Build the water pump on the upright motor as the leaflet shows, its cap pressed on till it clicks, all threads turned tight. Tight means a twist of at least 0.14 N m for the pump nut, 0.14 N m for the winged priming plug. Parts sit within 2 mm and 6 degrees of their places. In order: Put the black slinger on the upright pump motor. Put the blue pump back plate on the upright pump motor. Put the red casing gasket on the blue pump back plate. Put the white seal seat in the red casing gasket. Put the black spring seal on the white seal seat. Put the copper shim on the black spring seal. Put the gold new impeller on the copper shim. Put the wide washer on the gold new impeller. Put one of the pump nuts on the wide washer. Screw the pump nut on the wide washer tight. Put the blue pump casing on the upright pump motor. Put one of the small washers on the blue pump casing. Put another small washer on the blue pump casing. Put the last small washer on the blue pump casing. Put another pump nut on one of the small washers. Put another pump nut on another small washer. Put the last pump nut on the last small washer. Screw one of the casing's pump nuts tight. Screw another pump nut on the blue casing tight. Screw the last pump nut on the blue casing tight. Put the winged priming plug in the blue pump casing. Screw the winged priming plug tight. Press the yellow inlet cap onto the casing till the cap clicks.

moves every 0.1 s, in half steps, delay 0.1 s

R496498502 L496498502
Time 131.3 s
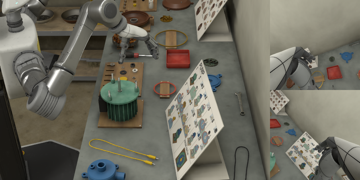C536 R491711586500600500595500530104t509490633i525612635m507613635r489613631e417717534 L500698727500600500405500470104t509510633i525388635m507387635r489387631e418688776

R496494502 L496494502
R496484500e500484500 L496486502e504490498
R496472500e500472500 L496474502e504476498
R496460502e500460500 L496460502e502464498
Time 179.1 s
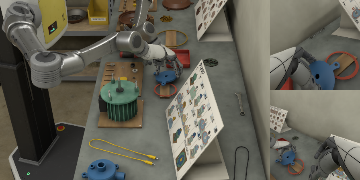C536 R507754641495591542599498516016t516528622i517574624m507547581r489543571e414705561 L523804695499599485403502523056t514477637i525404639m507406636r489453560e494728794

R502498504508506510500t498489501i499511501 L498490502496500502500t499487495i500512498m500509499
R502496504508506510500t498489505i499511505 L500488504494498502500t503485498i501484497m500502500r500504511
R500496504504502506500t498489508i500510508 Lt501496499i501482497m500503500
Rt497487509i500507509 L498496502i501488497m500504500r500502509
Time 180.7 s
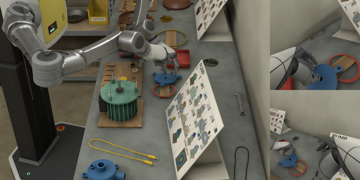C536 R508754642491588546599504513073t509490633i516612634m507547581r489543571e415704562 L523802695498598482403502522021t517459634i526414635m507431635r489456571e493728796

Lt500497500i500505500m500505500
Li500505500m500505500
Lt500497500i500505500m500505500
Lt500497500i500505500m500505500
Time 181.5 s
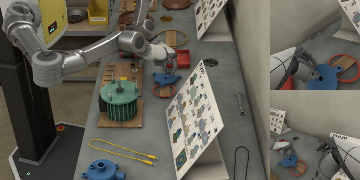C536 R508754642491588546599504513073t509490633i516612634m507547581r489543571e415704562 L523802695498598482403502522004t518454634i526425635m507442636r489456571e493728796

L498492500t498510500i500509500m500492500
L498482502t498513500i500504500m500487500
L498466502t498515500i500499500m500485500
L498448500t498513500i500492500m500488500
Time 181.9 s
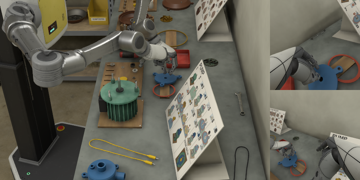C536 R508754642491588546599504513073t509490633i516612634m507547581r489543571e415704562 L523800696498598482403502522014t516464635i526432635m507434636r489456571e494726797

L498444500t498511500i500490500m500489500
L498456500t498511500i500489500m500489500
L498474500t498511500i500489500m500489500e506478496
Lt498511500i500489500m500489500
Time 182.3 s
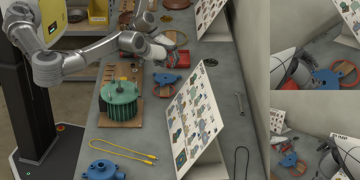C536 R508754642491588547599504513073t509490633i516612634m507547581r489543571e415704562 L523790695498598482403502522046t514480635i526418635m507418636r489456571e494720797

L500496500t498511499i500489500m500489500
Lt498511499i500489500m500489500
Lt498510500i500490500m500490500
Lt499507500i500494500
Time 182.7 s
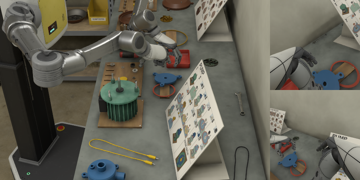C536 R508754642491588546599504513073t509490633i516612634m507547581r489543571e415704562 L523790695498598482403502522070t512492634i526406636m507405636r489456571e495719797

Lm500498500
Lt500504500i498496500m499510498
Lt499508500i495491500m498534483
Lt498511499i493489499m499548458
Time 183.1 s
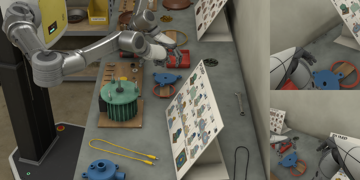C536 R508754642491588546599504513073t509490633i516612634m507547581r489543571e415704562 L523790695498598482403502522079t511499634i525399636m506408634r489456571e495719797

Lt499510499i493491499m501536452
Lm501516468
hold
Lm500501494
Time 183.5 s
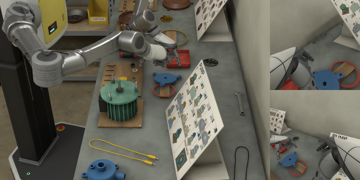C536 R508754642491588546599504513073t509490633i516612634m507547581r489543571e415704562 L523790695498598482403502522074t509510633i517388634m506453585r489456571e495719797

hold
hold
hold
hold
hold
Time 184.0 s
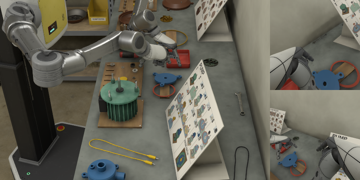C536 R508754642491588546599504513073t509490633i516612634m507547581r489543571e415704562 L523790695498598482403502522073t509510633i517388634m506453580r489456571e495719797

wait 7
B499498501
B496492505
B491482511
L494496498 B486471518
B481461523
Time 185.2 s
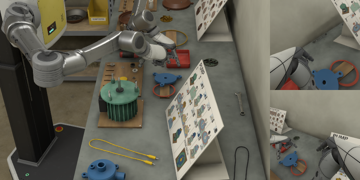C536 R505754642489588546599504516073t509490633i516612634m507547581r489543571e414704558 L519790695498598482402502519073t509510633i517388634m506453580r489456571e487719796

B477453528
B474446532
R498498500 B472442535
B471440537
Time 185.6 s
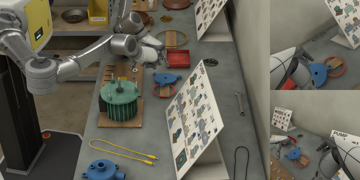C536 R493754636485588545597504525073t509490633i516612634m507547581r489543571e411704545 L502790691500598482401502510073t509510633i517388634m506453580r489456571e462719788

B472440537
B473441535
B474446532
B477453529
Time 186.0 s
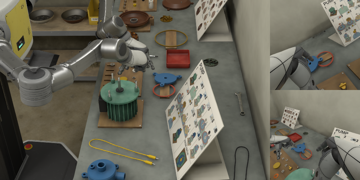C536 R483754630481588543594504533073t509490633i516612634m507547581r489543571e409704531 L487790685502598482400502501073t509510633i517388634m506453580r489456571e435719778

B481461524
B485470518
B490481511
hold
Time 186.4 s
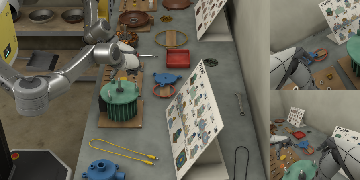C536 R476754625478588542592504539073t509490633i516612634m507547581r489543571e409704523 L476790681503598482400502495073t509510633i517388634m506453580r489456571e420719771

hold
hold
B500500500
R494496498496502498500t501506501i500497501 L500496496502502500500t501495501i500506501
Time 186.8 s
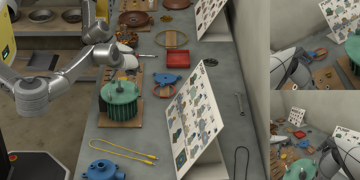C536 R476754626478588542592504540073t509490633i516612634m507547581r489543571e409704523 L476790681503598482400502494073t509510633i517388634m506453580r489456571e420719771

R490496498488504494500t501509501i500494501 L514496496504506500500t501492501i499510501
R490496504480508490500t502511501i500491501 L532498497506508500500t502490501i500512501
R490496508474510488500t502511500i500490500 L548500499510512498500t502490500i500511500
R490494510470510486500t502511500i500490500 L558500499512516498500t502490500i500510500
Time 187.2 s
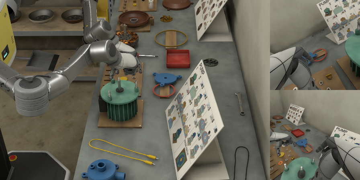C536 R475754625485594531594503534056t511502634i516602636m507547581r489543571e410703525 L482790680502599487400502500055t510499634i516402636m506453580r489456571e423718768

R490494508468510487500t502510500i500490500 L560500499512516498500t502491500i500510500e526480470
R490494508468512489500t502510500i500490500 L558496497512516498500t502491500i500510500
R488496508466512491500t502510500i500490500 L558496497512516496500t502490500i500511500
R488494508466512491500t502510500i500490500 L558498497514516496500t502490500i500511500
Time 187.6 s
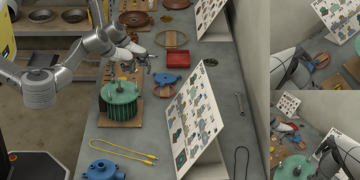C536 R474753626495599509597502526037t513515634i516589636m507547581r489543571e417700531 L495790680502600496401503513037t512487634i516415636m506453580r489456571e428714762

R490496508466510491500t501509500i500489500 L556500497514518496500t502491500i500505500
R490498508466510491500t501507500i500489500 L550500497512518494500t501492500i500505500
R490498508466512493500t501507500i500494500e539474563 L540502499510514494500t500503500
R490496508466512493500t500502500i500494500 L532506499508510496500t500494499i501513498m500500498r500500499
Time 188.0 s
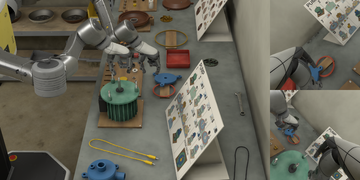C536 R473753626501599489598501518022t514524634i516577636m507547581r489543571e424695542 L506791680504600504403503524025t514478634i517421636m506453580r489456571e432712755

R492496508468510495500t500502500 L528508500504506498500t500499500i499502500m501500500r499500500
R494498506476508496500 L524512500t501496500i499499500r500500501
R496498502488504498500t501510498i501490497m500500498r500500498 L520516500t500498500m500500501r500500501e508510482
Rt500501500i500499500m500500499r500500501 L518518500e510512478
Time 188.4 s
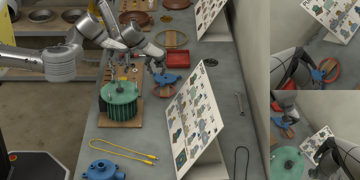C536 R472752627504595470599500511017t515527634i516573636m507547581r489543571e429692551 L512793680505600506404503528021t514476634i516425635m507453580r489456572e434714752

R496498498498500500500t500502499i500497499r500500501 L518520498
Rt499497501i499504501m500500501r500500501 L514522500
L512522502
L508516500
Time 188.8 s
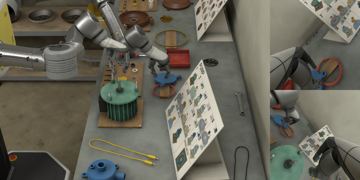C536 R472752627504595469599500511014t515529634i517571635m507547580r489543572e429692552 L516798681505600506404503528020t514475634i516424635m507453580r489456572e434717749

hold
L498500500
hold
hold
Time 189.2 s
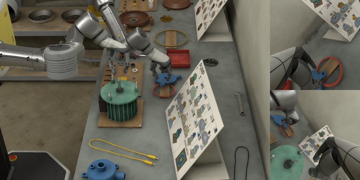C536 R472752627504595469599500511015t515529634i516572635m507547580r489543571e429692552 L517800681506600506404504528020t514475634i516424635m507453580r489456572e434718748

hold
hold
hold
R498500500
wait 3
L500508498i500501500
L500520496500500502500t500495499i500505499m500500499r500500499
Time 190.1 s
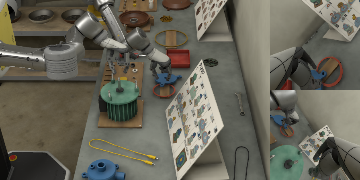C536 R472752627504595469599500511015t515529634i516572635m507547580r489543571e429692552 L517800681506600506404504528020t514475634i516424635m507453580r489456572e435718748

L498526496t500499500i500501500m500499500
L498524498t500498500i500503500
L498522500t500502501i500498501m500500501
L498518502i500499500
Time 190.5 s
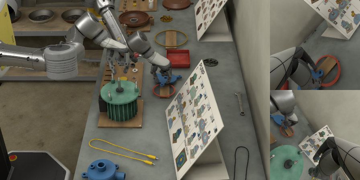C536 R472752627504595469599500511015t515529634i516572635m507547580r489543571e429692552 L517806680504600506404503528017t515473634i516426635m507453580r489456571e435722746

L498510500r500500501
hold
hold
Lt501497500i500501500
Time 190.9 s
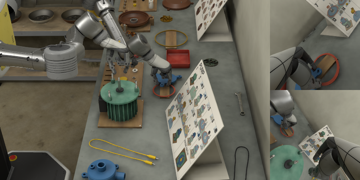C536 R472752627504595469599500511015t515529634i516572635m507547580r489543571e429692552 L517808680505600506404503528018t515474634i516425635m507453580r489456572e434724746

Lt501494500i500505500
hold
Lt501495500i500505500
Lt501496500i500505500
Lt501496500i500505500
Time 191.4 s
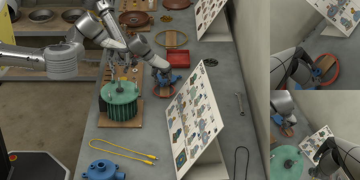C536 R472752627504595469599500511015t515529634i516572635m507547580r489543571e429692552 L517808680505600506404503528010t516468634i517430635m507453580r489456572e434724746

Lt500496500i500505500
Lt501496500i501505500
Lt500493498i501508498r500500499
Lt502478492i504522491m500500497r500500497
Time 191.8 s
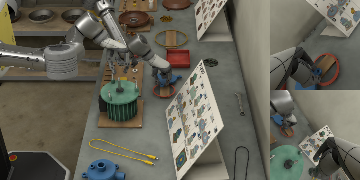C536 R472752627504595469599500511015t515529634i516572635m507547580r489543571e429692552 L517808680505600506404503528003t516464634i517435636m507453580r489456571e434724746

Lt504465483i506534482
Lt504462481i507536480m500500496r500500497
Lt505461480i507537479m500500497r500500497
Lt505462481m500500497r500500497
Lt505462481m500500497r500500497
Lt505462481m500500497r500499497
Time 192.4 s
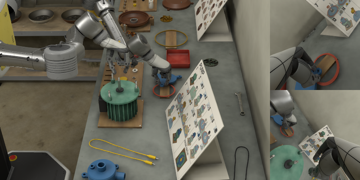C536 R472752627504595469599500511015t515529634i516572635m507547580r489543571e429692552 L517808680505600506404503528002t516463634i517436635m507453574r489456566e434724746

Lt505462481m500500497r500499497
Lt505462481m500500497r500499497
Lt505462481m500500497r500499497
Lt505462481m500500497
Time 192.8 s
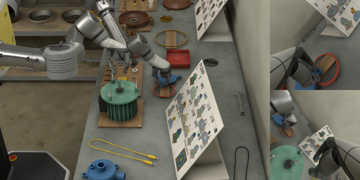C536 R472752627504595469599500511015t515529634i516572635m507547580r489543571e429692552 L517808680505600506404503528002t516463634i517436635m507453571r489455562e434724746

Lt505462481m500499497r500499498
Lt505462481r500499499
Lt505462481m500499499
L496496500t505462481
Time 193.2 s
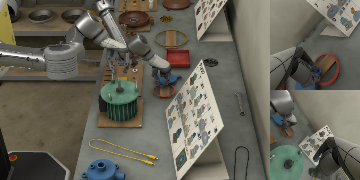C536 R472752627504595469599500511015t515529634i516572635m507547580r489543571e429692552 L517808680505600506404503528003t516463634i517436635m507451568r489454560e434724746

Lt505462481
Lt505462481
Lt505462481
Lt505462481
Lt505462481
Lt505462481
L498494500t505462481
L498490500t505462481
L498484502t505462481
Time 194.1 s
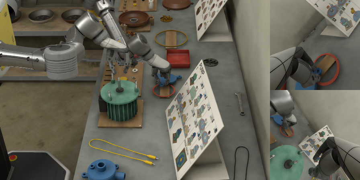C536 R472752627504595469599500511015t515529634i516572635m507547580r489543571e429692552 L517808680505600506404503528003t516463634i517436635m507451568r489454560e434723746

L498478504t505462481
L498476506t505462481e506480498
L500472508t505462481
L500470508t505462481
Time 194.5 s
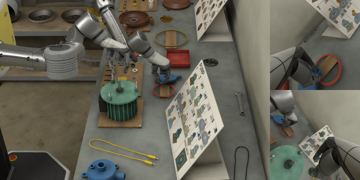C536 R472752627504595469599500511015t515529634i516572635m507547580r489543571e429692552 L517803682505600506404503528003t516463634i517436635m507451568r489454560e434719747

L500472510t505462481
L502472512t505462481
L502472514502498500500t505462481
L500474514t505462481
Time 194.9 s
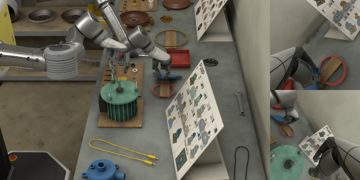C536 R472752627504595469599500511015t515529634i516572635m507547580r489543571e429692552 L518798684505600506404503527003t516463634i517436635m507451568r489454560e434716750

L500476514t505462481
L502474516t505462481
L502474516t505462481
L502476516t505462481
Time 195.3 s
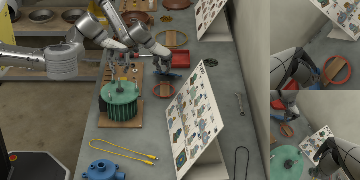C536 R472752627504595469599500511015t515529634i516572635m507547580r489543571e429692552 L519794688505600506404503527003t516463634i517436635m507451568r489454560e433712752

L502480516t505462481
L502482514t505462481
L500486510t505462481
L498490506t505462481
